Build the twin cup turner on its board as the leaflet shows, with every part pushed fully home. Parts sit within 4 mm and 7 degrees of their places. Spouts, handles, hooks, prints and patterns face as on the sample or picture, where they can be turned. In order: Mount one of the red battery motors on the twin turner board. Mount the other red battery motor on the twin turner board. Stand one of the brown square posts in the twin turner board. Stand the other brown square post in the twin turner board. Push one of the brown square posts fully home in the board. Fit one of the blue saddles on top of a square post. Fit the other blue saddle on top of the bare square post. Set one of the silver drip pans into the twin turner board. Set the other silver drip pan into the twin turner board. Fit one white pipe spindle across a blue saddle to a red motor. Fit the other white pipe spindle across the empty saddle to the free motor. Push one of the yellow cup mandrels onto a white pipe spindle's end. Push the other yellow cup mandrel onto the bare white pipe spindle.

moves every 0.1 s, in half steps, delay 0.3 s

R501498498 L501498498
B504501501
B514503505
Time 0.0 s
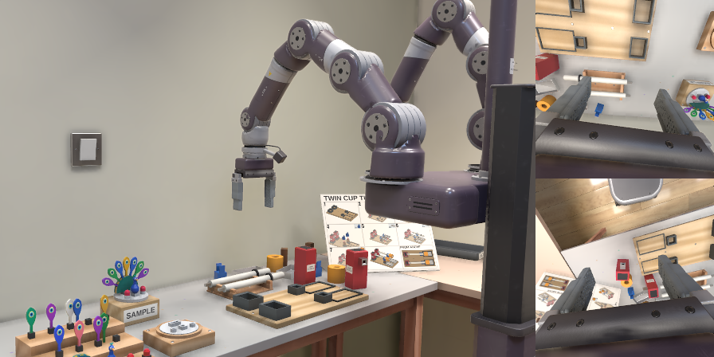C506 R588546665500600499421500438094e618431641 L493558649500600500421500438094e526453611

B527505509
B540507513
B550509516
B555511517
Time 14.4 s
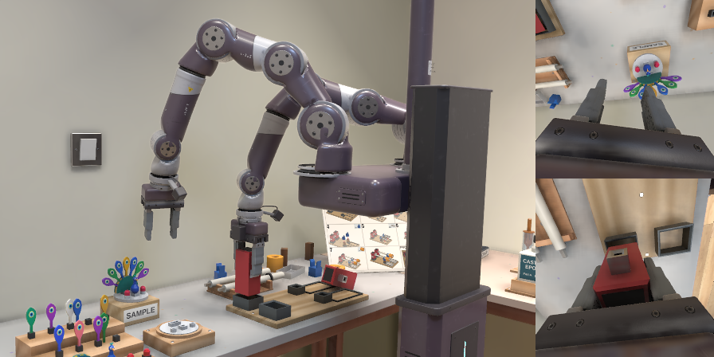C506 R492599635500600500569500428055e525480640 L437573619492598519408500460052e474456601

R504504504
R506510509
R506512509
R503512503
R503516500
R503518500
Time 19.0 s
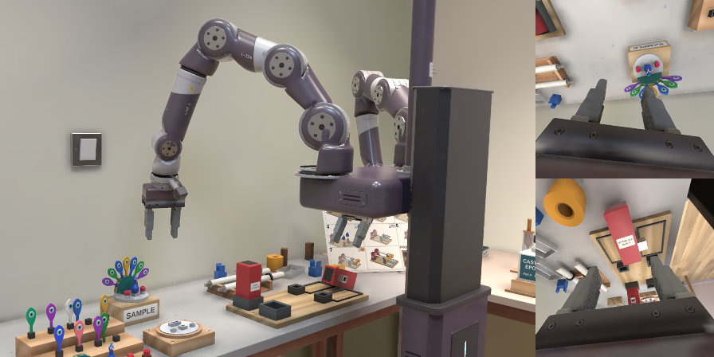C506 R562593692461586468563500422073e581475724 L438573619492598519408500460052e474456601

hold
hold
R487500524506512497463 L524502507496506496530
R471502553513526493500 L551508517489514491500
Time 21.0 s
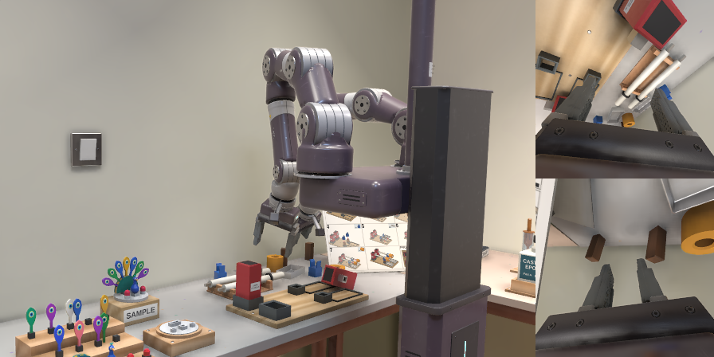C506 R533601761491574567416530455036e548491710 L510587655486591539411471536082e513467647

R508530528501562527500 L603520545509534472500
R507534518501538516500 L592520536502532456500
R503522509501518507500 L570518529501524449500
L548516520499516450500
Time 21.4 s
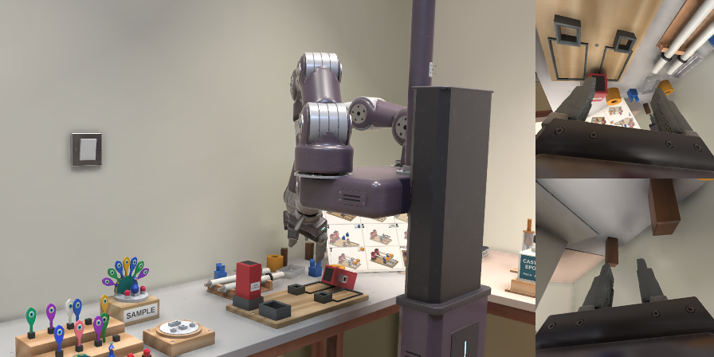C506 R535604771516572568401507515036e545499710 L534591667505583556424467556082e530478653

R500498497 L524510507499510470500
L506502503500504489500
hold
hold
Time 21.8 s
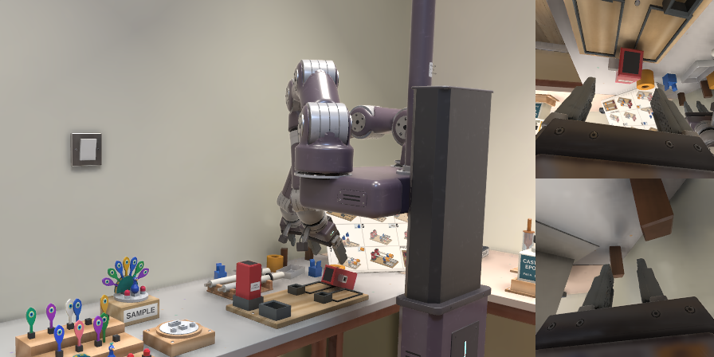C506 R535609773522573564405500533036e545507710 L550596673541575552428491569082e524485656

L499500499
hold
hold
L497500497
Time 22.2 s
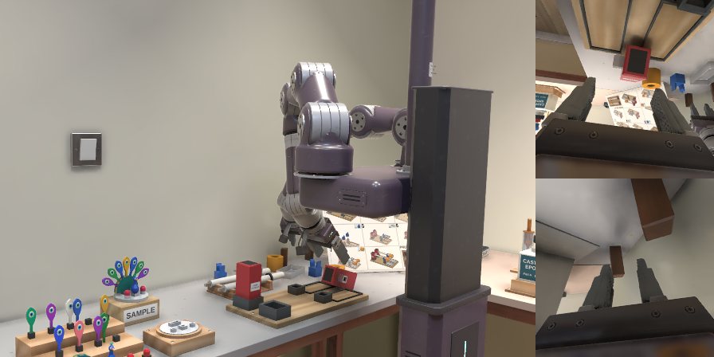C506 R535609773522573565405500532036e545507710 L551596674545573551429495570082e522487656

hold
hold
hold
L507522510500500500487
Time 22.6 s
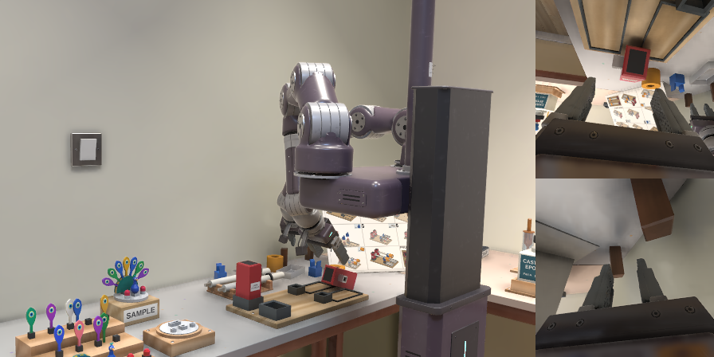C506 R535609773522573565405500532036e545507710 L550597674545573551429495570082e522487656

L515548521
L521566530501498501500
L522568531
L521558524
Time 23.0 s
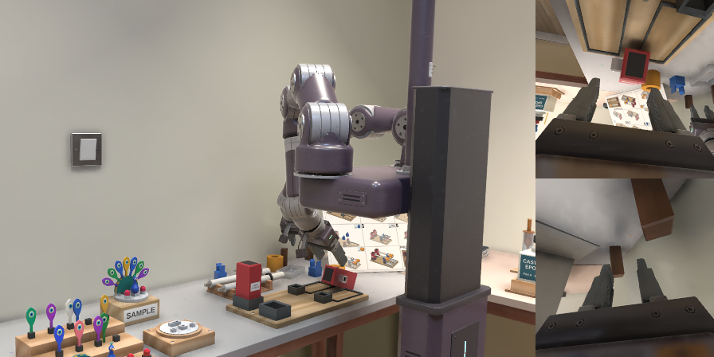C506 R535609773522573565405500532036e545506710 L551600676545573551429495570069e522489657

L514540514
L506520506
L503506500
hold
